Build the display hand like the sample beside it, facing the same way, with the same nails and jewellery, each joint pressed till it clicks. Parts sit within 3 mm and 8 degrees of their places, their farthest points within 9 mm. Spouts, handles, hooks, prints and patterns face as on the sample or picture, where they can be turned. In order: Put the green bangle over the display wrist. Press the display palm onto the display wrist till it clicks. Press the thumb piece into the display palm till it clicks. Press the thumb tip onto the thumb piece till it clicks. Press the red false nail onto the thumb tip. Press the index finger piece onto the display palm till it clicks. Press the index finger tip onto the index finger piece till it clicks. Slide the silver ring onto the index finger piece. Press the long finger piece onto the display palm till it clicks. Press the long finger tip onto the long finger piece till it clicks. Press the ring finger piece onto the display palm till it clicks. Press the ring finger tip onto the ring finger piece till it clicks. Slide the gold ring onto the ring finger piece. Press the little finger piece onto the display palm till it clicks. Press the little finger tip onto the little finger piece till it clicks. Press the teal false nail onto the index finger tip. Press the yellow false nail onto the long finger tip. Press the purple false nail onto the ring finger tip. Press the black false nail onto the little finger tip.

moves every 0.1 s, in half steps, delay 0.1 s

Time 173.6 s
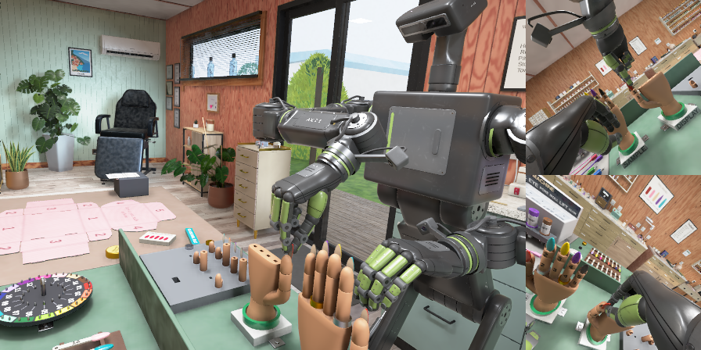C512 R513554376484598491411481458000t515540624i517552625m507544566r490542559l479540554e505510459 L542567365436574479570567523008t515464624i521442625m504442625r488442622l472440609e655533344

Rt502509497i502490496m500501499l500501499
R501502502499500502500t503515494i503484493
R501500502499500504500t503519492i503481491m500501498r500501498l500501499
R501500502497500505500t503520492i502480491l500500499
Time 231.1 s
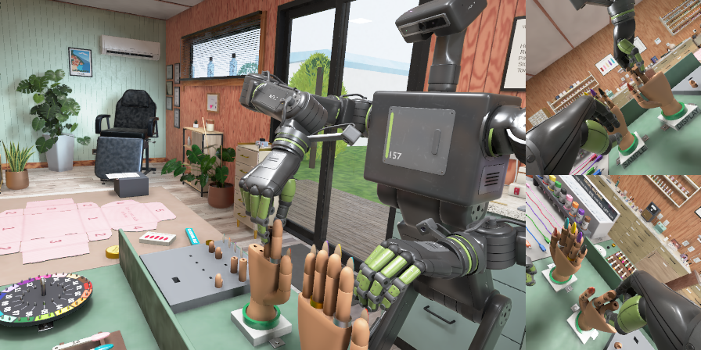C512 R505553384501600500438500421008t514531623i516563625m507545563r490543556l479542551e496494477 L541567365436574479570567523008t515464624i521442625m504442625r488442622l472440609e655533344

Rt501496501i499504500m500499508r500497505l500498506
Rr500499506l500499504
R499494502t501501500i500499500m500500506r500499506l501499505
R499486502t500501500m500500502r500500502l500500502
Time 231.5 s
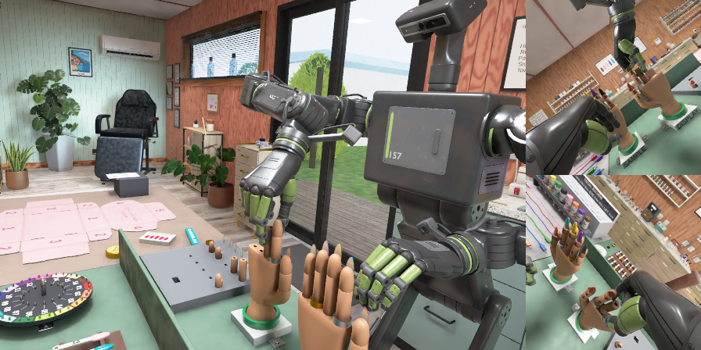C512 R506553384501600500438500421015t515526624i515568625m507543571r490540563l478540556e496493478 L541567365436574479570567523008t515464624i521442625m504442625r488442622l472440609e656533344

R499474504m500500502r500500502l500500502
R498462508
R496460514
R491478525500504500500l501500501
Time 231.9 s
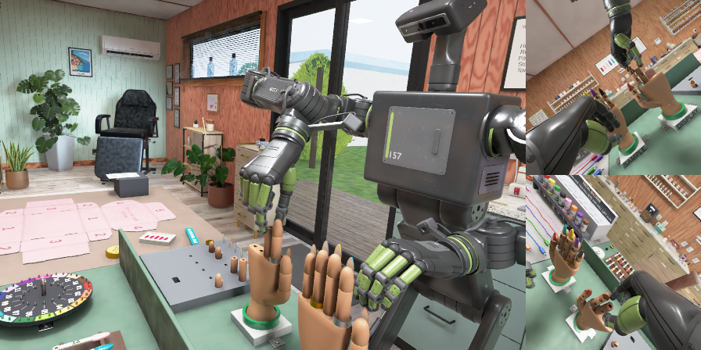C512 R505547385501600500438500421014t515527624i516567625m507543573r490540565l478539559e496491478 L541567365436574479570567523008t515464624i521442625m504442625r488442622l472440609e656533344

R484502537500506500500e492494531
R473524555500508500500
R468536568500512500500
R465542576500514500500
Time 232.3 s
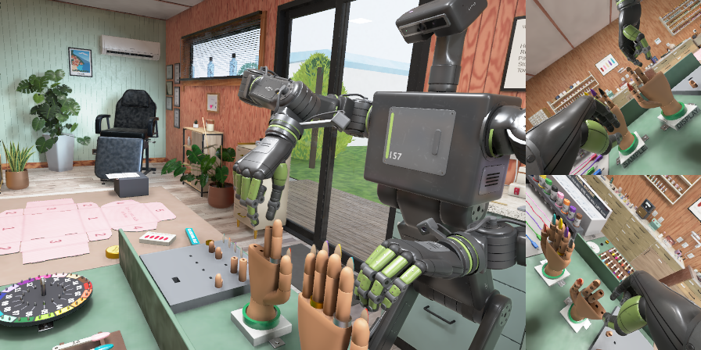C512 R500550395500600500433500425014t515526624i516567625m507543574r490540566l479539560e493491488 L541567365436574479570567523008t515464624i521442625m504442625r488442622l472440609e656533344

R464546580500514500500
R463546579500512500500e490518570
R463546579500512500500
R463544579500514500500
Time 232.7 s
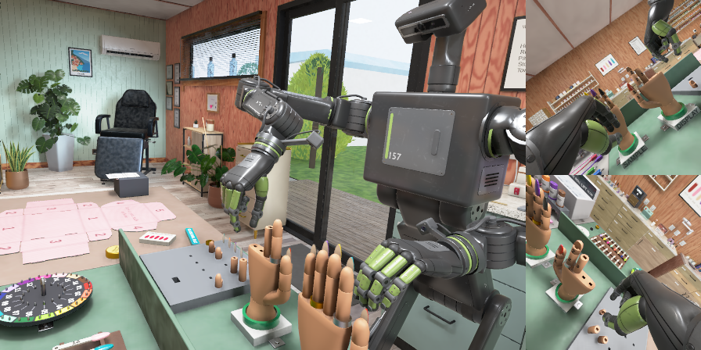C512 R493559410500600500427500431014t515526624i516567625m507543574r490540566l479539560e491495500 L541567365436574479570567523008t515464624i521442625m504442625r488442622l472440609e656533344

R464544580500514500500
R462546581500514500500
R463546579500512500500e507520566
R465542576502512501500
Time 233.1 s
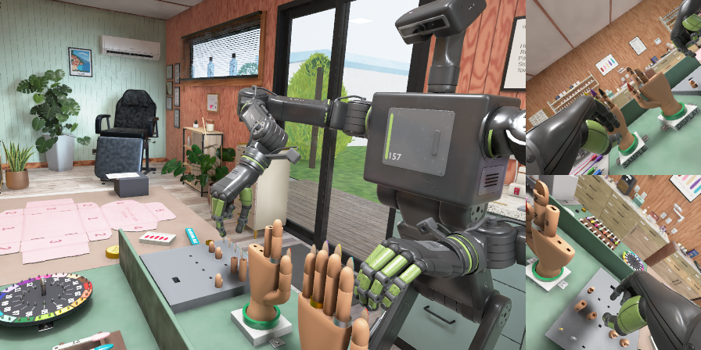C512 R484569427500600499421500439014t515526624i516567625m507543574r490540566l479539560e491501515 L541567365436574479570567523008t515464624i521442625m504442625r488442622l472440609e656533344

R468538568502512501500
R475538555500510500500
R484534537500506500500
R492538521
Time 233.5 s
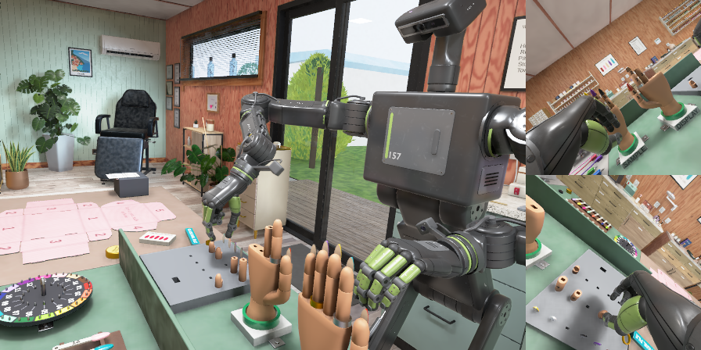C512 R478577440500600499416500445014t515526624i516567625m507543574r490540566l479539560e493505527 L541567365436574479570567523008t515464624i521442625m504442625r488442622l472440609e656533344

R496544507500502500500
R499536502
R502522501
R502510501
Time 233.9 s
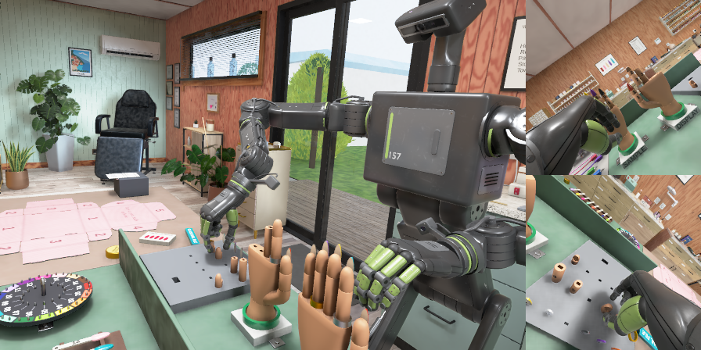C512 R477586441500600500416500446014t515526624i516567625m507543574r490540566l479539560e494510528 L541567365437574479570567523008t515464624i521442625m504442625r488442622l472440609e656533344

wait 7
R502498501
hold
R502498501
hold
Rt500504500i500495500
R500498500
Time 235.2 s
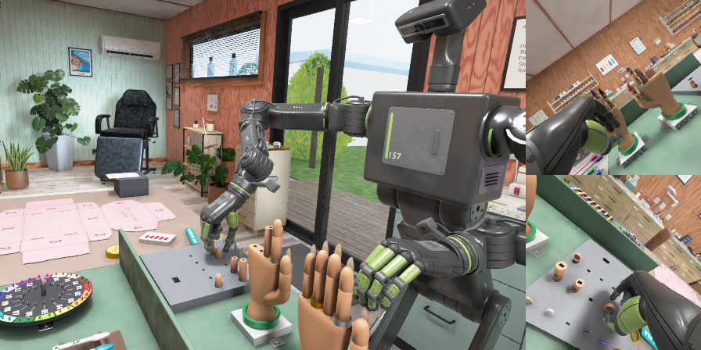C512 R477587441500600500416500446013t515527624i516567625m507543574r490540566l479539560e494510527 L541567365436574479570567523008t515464624i521442625m504442625r488442622l472440609e656533344

Rt500504500i500495500
Rt500504500i500495500
Ri500495500
Rt500504500i500495500
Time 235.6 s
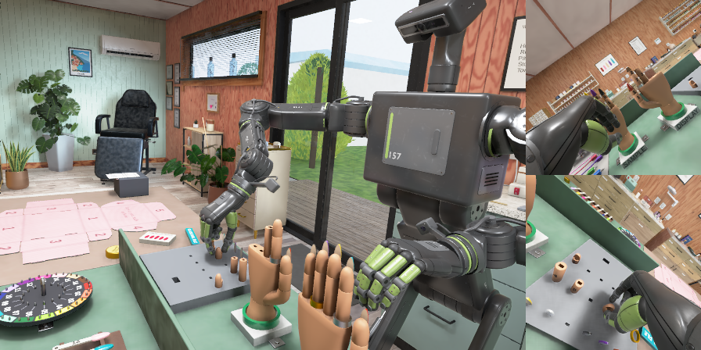C512 R477587441500600500416500446006t515531624i516561626m507543574r490540566l479539560e494510527 L541567365436574479570567523008t515464624i521442625m504442625r488442622l472440609e656533344

Rt500504500i501494500
Rt500502499i500496499
R502498501t500506498i501493497m500501498r500501498l500500498
Rt501507498i502493497m500500497r500500497
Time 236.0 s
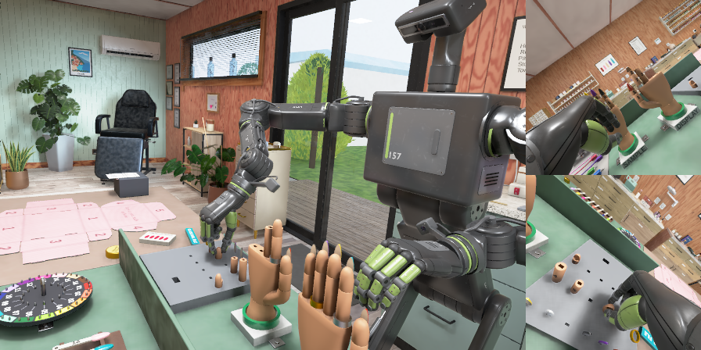C512 R477586441500600500416500446002t515533625i516557626m507543574r490540566l479539560e493510527 L541567365436574479570567523008t515464624i521442625m504442625r488442622l472440609e656533344

R502496501t501509498i502492497m500500497l501500497
R501486502m500500497r499500497e499486502
R502472501m500500497l500500498
R504458493m500500497r500500497l500500498
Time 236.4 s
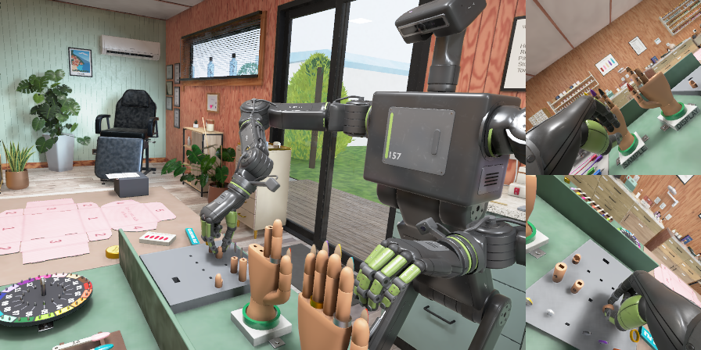C512 R477586441500600500416500446000t515535624i517556625m507543570r490540562l479539557e493509527 L541567365436574479570567523008t515464624i521442625m504442625r488442622l472440609e656533344

R508448486i500492498m500500497l500500498
R516446469m500500497r500501497l500501498
R525448453499500502500
R533446436m500500497r500501498l500501498e488472437
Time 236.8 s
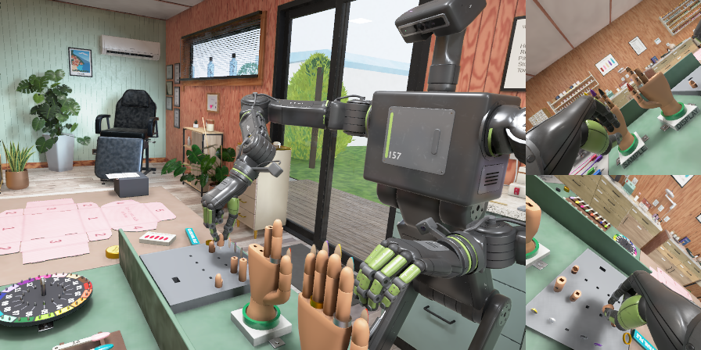C512 R479576437500600500416500447000t515535624i516556626m507544566r490540559l479540554e493505526 L541567365436574479570567523008t515464624i521442625m504442625r488442622l472440609e656533344

R538442427
R539438423499500502500m500501498r500501498l500501498
R539436423
R539436423498500501500e503468420
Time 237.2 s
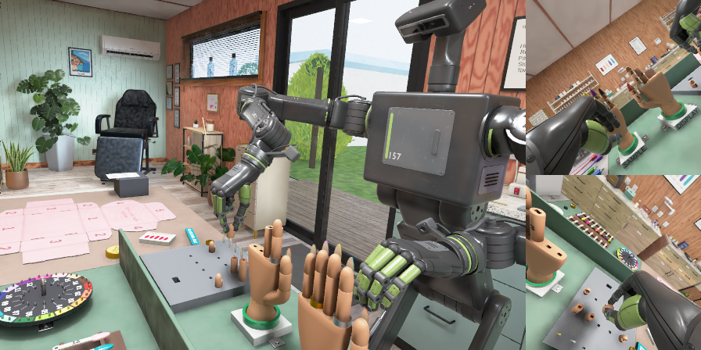C512 R486564422499600499416499446000t515535624i516555626m507544563r490541557l478541552e491499511 L541567365436574479570567523008t515464624i521442625m504442625r488442622l472440609e656533344

R538438425r499501499e508464422
R538438425e513468421
R538438425499500502500e520466418
R538438425
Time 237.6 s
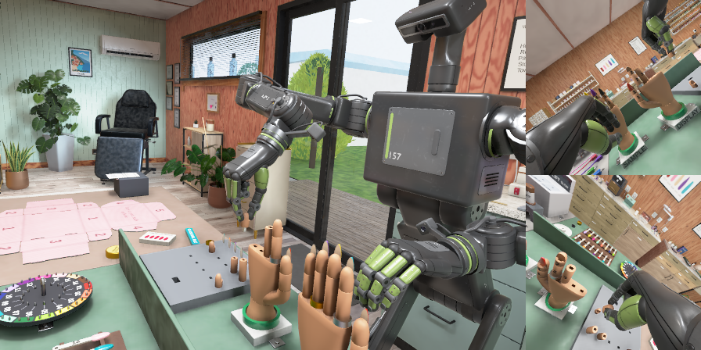C512 R494551406498600499416498447000t515535624i516555626m507545563r490542556l478542551e492492494 L541567365436574479570567523008t515464624i521442625m504442625r488442622l472440609e656533344

R537442429498500501500
R533446436
R526458449498498501500
R517480465
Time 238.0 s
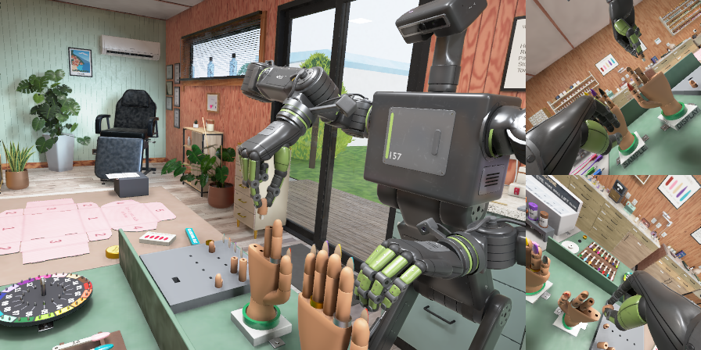C512 R502539390497600498416497447000t515535624i516555626m507545563r490542556l478542551e498486478 L541567364436574479570567523008t515464624i521442625m504442625r488442622l472440609e656533344

R512502478498500501500
R506516491
R502516499
R499510502
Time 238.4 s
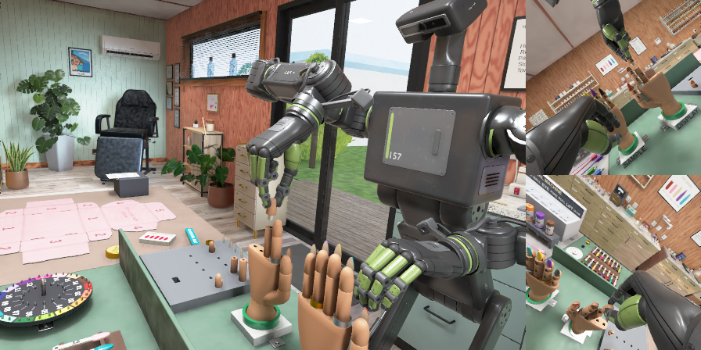C512 R505539384496600497416495446000t515535624i516555626m507545563r490542556l478542551e500487472 L541567365436574479570567523008t515464624i521442625m504442625r488442622l472440609e656533344

hold
R501498504
hold
hold
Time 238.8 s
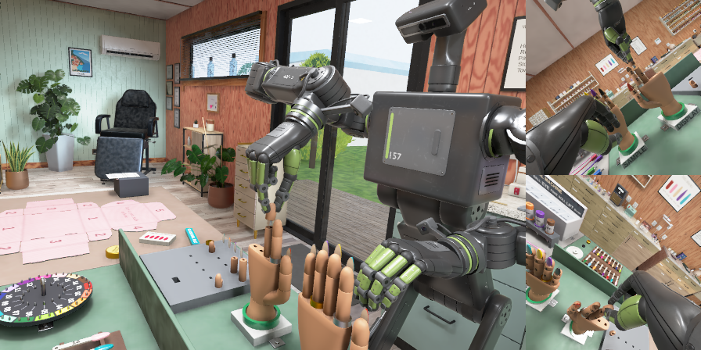C512 R505540384496600497416495446000t515535624i516555626m507545563r490542556l478542551e500487472 L541567365436574479570567523008t515464624i521442625m504442625r488442622l472440609e656533344

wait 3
R499498504
R498498506
hold
hold
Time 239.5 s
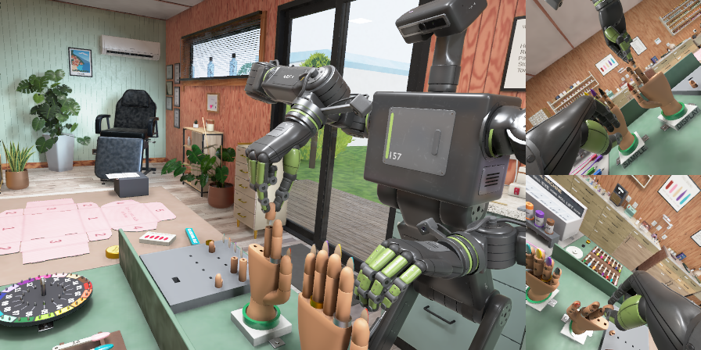C512 R505540384496600497416495446000t515535624i516555626m507545563r490542556l478542551e500487472 L541567365436574479570567523008t515464624i521442625m504442625r488442622l472440609e656533344

R501498502
hold
R501498502502500499500
R499498502503500497500
R499500502503500497500e503494497
R499500502503500497500
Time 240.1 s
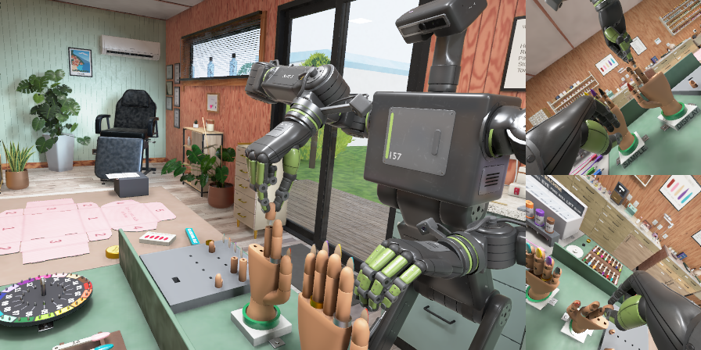C512 R505540384497600498416497446000t515535624i516555626m507545563r490542556l478542551e500487472 L541567365436574479570567523008t515464624i521442625m504442625r488442622l472440609e656533344

R499498502503500497500
hold
hold
R501498502
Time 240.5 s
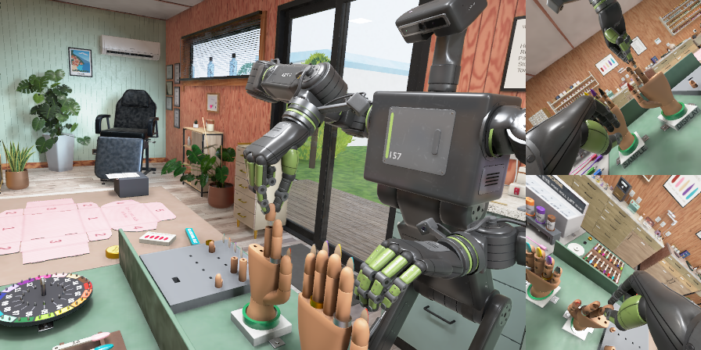C512 R505540384500600500416500446000t515535624i516555626m507545563r490542556l478542551e500487472 L541567365436574479570567523008t515464624i521442625m504442625r488442622l472440609e656533344

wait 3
R499500502501498498500
hold
R499502502
R499504502501500498500
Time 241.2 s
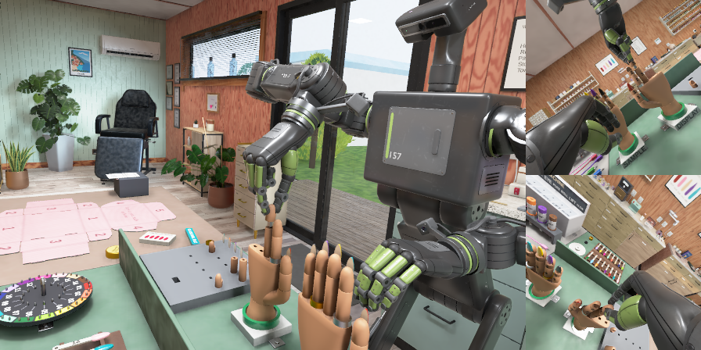C512 R505541384501600501416501445000t515535624i516555626m507545563r490542556l478542551e500487471 L541567365436574479570567523008t515464624i521442625m504442625r488442622l472440609e656533344

R499506502
R499506502
Rt501509497i501492497
Rt502510497i502491496r500501500
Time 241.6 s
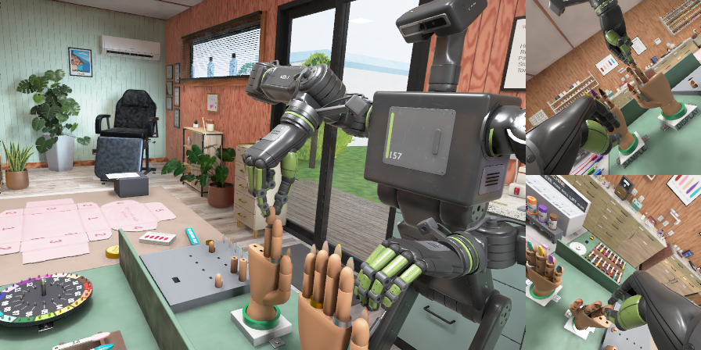C512 R505541383502600501416502445000t515535624i516555626m507545563r490542556l478542551e500488471 L542567365436574479570567523008t515464624i521442625m504442625r488442622l472440609e656533344

R499504504t502511497i502490496
hold
hold
R500512506t501514495i502487495
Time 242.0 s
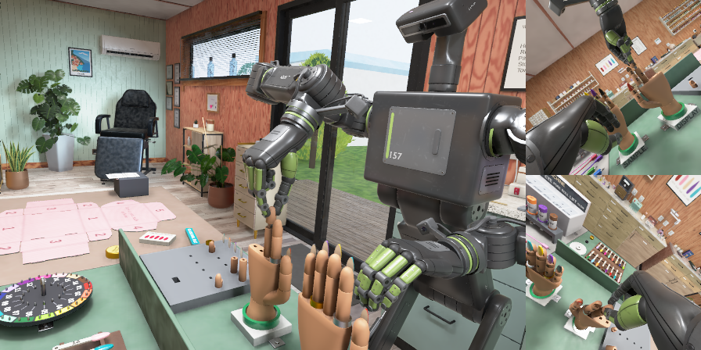C512 R505541384502600501416502445000t516535624i517555625m507545563r490543556l478542551e500488471 L542567365436574479570567523008t515464624i521442625m504442625r488442622l472440609e655533344

R500520508t502524490i504478489m500500501r500499501l501500501
R500530508t504531485i506471484r500500501
R500536508502500501500t504531485i506470483
R497544510m500500499r500501499l500500499
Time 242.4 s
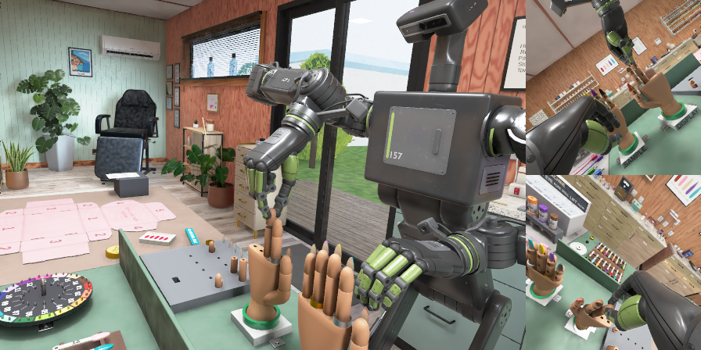C512 R505543384501600500416501445000t515536623i516555625m507545564r490543557l478542552e500489472 L542566365436574479570567523008t515464624i521442625m504442625r488442622l472440609e655533344

R497550512
R496546509
hold
hold
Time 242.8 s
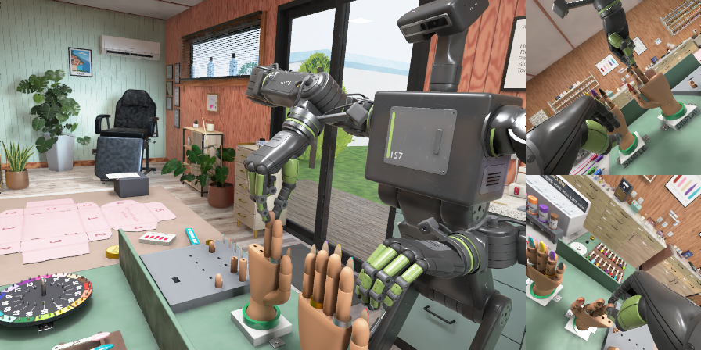C512 R505544384501600499416500445000t514538623i516556625m507545563r490543556l478542551e499490472 L542566365436574479570567523008t515464624i521442625m504442625r488442622l472440609e655533344

R498522506t503522491i504475488
R499504502t501508498i501491497
R500500500t500499500i500501500
R501500502t500497500i499503500
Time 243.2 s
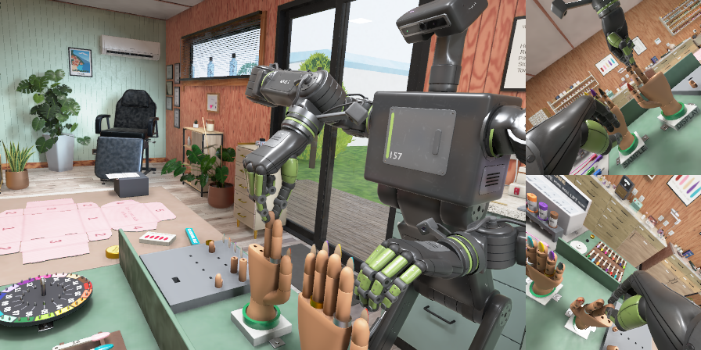C512 R505544384501600501416502445000t514537623i517556625m507545563r490543556l478542551e500490471 L541567365436574479570567523008t515464624i521442625m504442625r488442622l472440609e655533344

Rt500496500i499505500
Rt501492501i499509500m500499505r500498503l500498504
Rt501490501m500499504r500499503l500499503
Rt501489501m499499508r500498506l501498506
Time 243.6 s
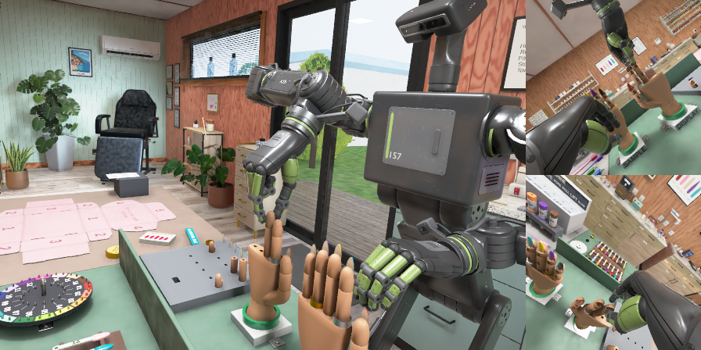C512 R505544384501600502416502445007t515532623i516564625m507544565r490542558l478540553e500489471 L541567365436574479570567523008t515464624i521442625m504442625r488442622l472440609e655533344

R501496504t500493501i499503500r500499504l501499504
R501484504t500498501m500501504l500500503
R501474504t500501500m500500502r500500502l500500502e504482501
R498468508500498500500t500502500m500500502r500500502
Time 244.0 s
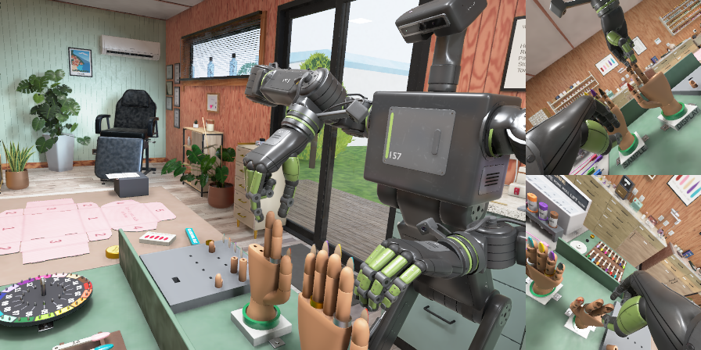C512 R505542384501600502416502445017t515524625i515568625m506543572r490541563l478539558e500488471 L541567365436574479570567523008t515464624i521442625m504442625r488442622l472440609e656533344

R496474515499496502500m500500502r500500502
R493498527500494500500r500500502l501500501
R488524536498490499500
R483546547498486499500r500499501
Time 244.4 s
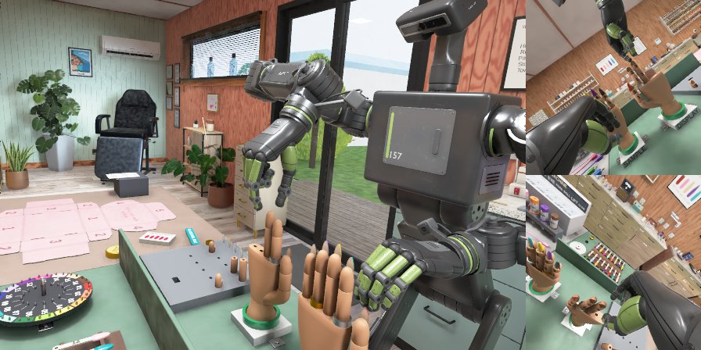C512 R503541388501600501419502441016t515525624i515568625m507543573r490541565l479539559e498488477 L542567365436574479570567523008t515464624i521442625m504442625r488442622l472440609e656533344

R481558557499484502500m500500501
R482564561499484502500
R482566561500484500500e478536567
R482566561498482499500e484532570
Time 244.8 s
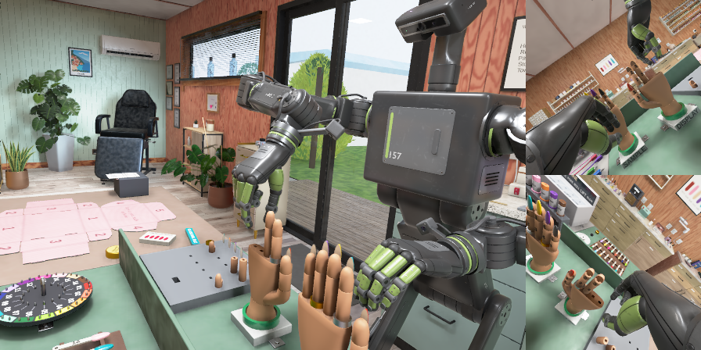C512 R500553399500600501426501433016t515525624i515568625m507543574r490540566l479539559e493494487 L541567365436574479570567523008t515464624i521442625m504442625r488442622l472440609e656533344

R480564561498482499500
R482564561500484500500
R481558557499484502500
R486554544500488500500
